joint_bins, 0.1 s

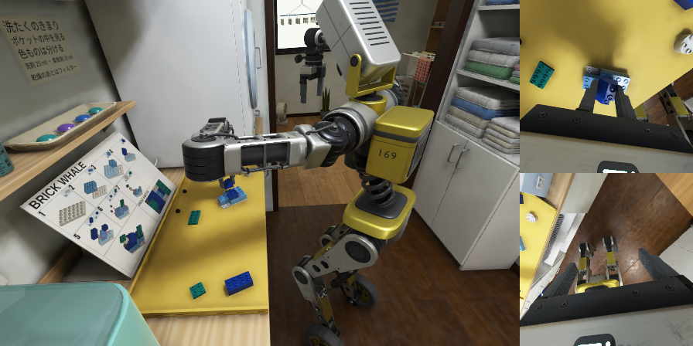R joints 132 43 -94 117 -52 98 -105, 311 -142 290, 0 0 -100, 0 -100 0, 110. L joints 112 68 -117 118 -86 81 -150, 379 293 80, 0 0 -100, -31 -95 0, 31. Torso joints 390. Base. Camera -214 734 571, 59 -61 -53, -74 -67 -6

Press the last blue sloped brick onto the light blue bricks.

128 128 128 128 128 128 128 255 127 128 128 128 127 127 128 48 128 128 128 128
